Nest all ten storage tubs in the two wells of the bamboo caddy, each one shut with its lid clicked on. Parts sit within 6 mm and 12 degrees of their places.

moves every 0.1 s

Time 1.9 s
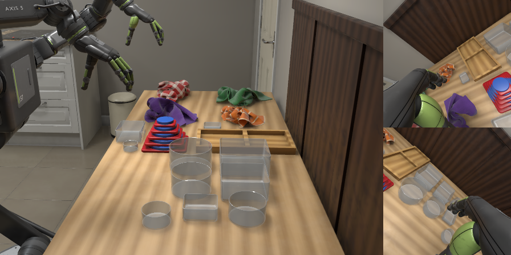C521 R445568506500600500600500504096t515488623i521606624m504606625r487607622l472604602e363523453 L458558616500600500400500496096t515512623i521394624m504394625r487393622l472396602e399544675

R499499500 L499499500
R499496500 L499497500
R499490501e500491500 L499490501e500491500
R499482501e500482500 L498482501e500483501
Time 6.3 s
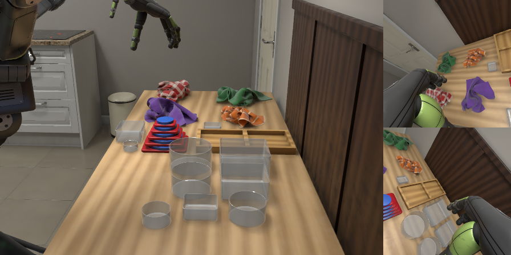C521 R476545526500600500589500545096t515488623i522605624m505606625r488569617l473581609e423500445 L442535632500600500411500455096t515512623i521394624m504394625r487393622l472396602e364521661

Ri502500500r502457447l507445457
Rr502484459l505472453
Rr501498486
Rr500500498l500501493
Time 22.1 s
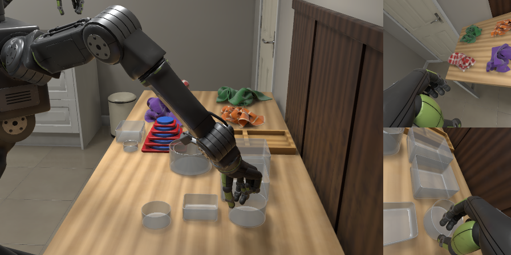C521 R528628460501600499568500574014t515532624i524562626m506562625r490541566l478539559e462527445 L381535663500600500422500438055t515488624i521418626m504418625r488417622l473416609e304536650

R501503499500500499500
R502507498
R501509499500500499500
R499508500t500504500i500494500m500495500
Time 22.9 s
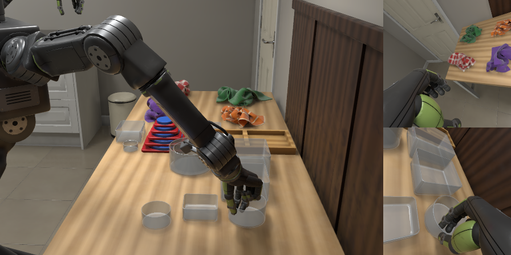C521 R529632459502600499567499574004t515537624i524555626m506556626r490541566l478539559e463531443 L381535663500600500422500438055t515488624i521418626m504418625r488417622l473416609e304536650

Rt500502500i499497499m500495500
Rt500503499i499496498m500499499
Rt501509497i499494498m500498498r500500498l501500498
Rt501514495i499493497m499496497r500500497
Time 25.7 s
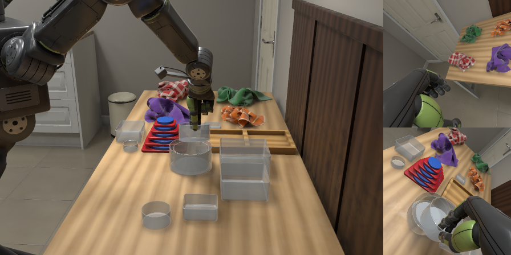C521 R505602521502600492505508600000t515538624i525552626m506554626r490543556l478542551e462501471 L381535663500600500422500438055t515488624i521418626m504418625r488417622l473416609e304536650

R490504521501493500500e507507507
R495502510501496500500
hold
hold
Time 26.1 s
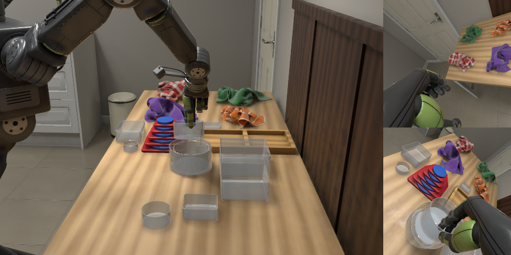C521 R501604530503600493495507600000t515538624i525552626m506554626r490543556l478542551e464503473 L381535663500600500422500438055t515488624i521418626m504418625r488417622l473416609e304537650

hold
hold
Rt503514495i497491496
R500500501
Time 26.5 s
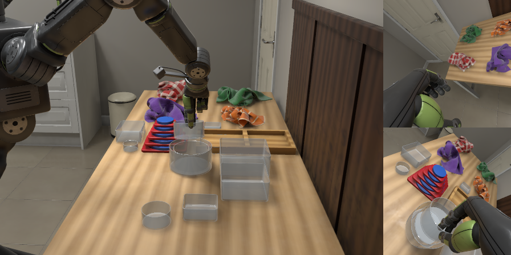C521 R501604529503600493495507600000t515538624i524552626m506554626r490543556l478542551e464503472 L381535663500600500422500438055t515488624i521418626m504418625r488417622l473416609e304536650

R501501504499501499500
R502501506498501499500e503501506
R502501505e504503503
R501504502e504505501
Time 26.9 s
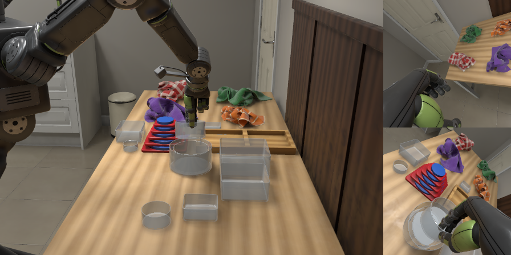C521 R502604532503600491496509600000t515539624i524552626m506554626r490543556l478542551e465504474 L381535663500600500422500438055t515488624i521418626m504418625r488417622l473416609e304536650

R500508500500500499500e505507500
R500516499
R499525499
R500531498
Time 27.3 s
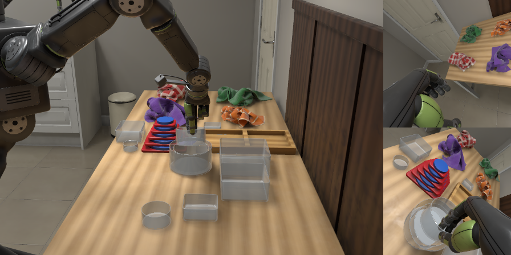C521 R503612532504599491496510599000t515539624i524552626m506554626r490543556l478542551e469509475 L381535663500600500422500438055t515488624i521418626m504418625r488417622l473416609e304536650

R500532498
R500528497
R499520496
R499511497
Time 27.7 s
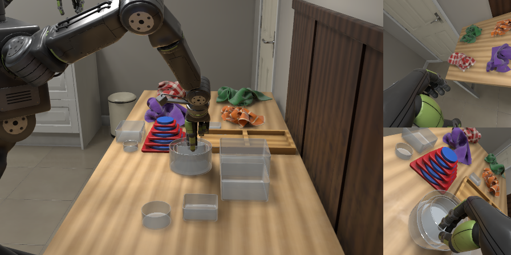C521 R503625531504599491496510599000t515539624i524552626m506554626r490543556l478542551e474518475 L381535663500600500422500438055t515488624i521418626m504418625r488417622l473416609e304536650

hold
hold
hold
R500499500
R501499501
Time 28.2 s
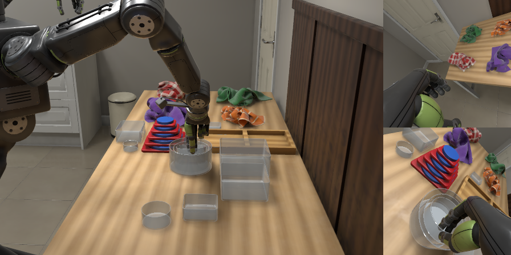C521 R503626531504599491496509599000t515539624i524552626m506554626r490543556l478542551e474519474 L381535663500600500422500438055t515488624i521418626m504418625r488417622l473416609e304536650

hold
Rt502511497i498494498m500494497
R499499500t501504499i499498499m500498499
R499498501t500499500i500501500m500501500
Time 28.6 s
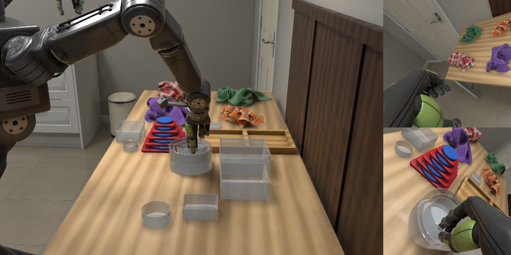C521 R503626531504599491496509599000t515538624i524553626m507554626r490543556l478542551e474519475 L381535663500600500422500438055t515488624i521418626m504418625r488417622l473416609e304536650

Rt500497500i500504500m500503500
R499497501t500495500i500506501m500505500
R499496501t500493500i500510500m500507500r500498504l500498503
R500495500t500495500i500506499m500505500r500499503l500499503
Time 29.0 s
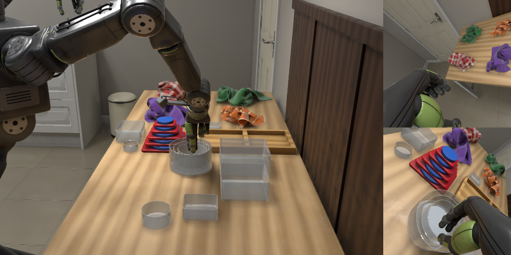C521 R503625532504599491496509599011t515533624i524559627m506559626r490543556l478542551e474518475 L381535663500600500422500438055t515488624i521418626m504418625r488417622l473416609e304536650

R500493499t500499500r500498507l501498506
R499492499i500500499r500499504l501499503
R499492500
R499494499r500500502l500500502
